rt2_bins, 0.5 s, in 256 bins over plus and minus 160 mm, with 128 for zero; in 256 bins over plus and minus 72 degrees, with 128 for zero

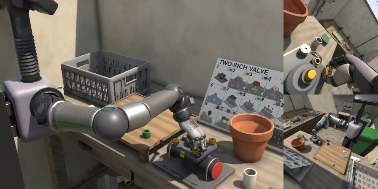R 445 -423 123, 0 1 -100, 12 -99 -1, 19, tips 13 24 104, 20 55 104, 5 56 105, -8 34 52. Base. Camera -179 -1133 768, 47 78 -42, 85 -53 -4

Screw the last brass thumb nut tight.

0 128 128 128 128 128 106 183 127 117 130 129 134 129 128 134 129 128 128 128 128 128 128
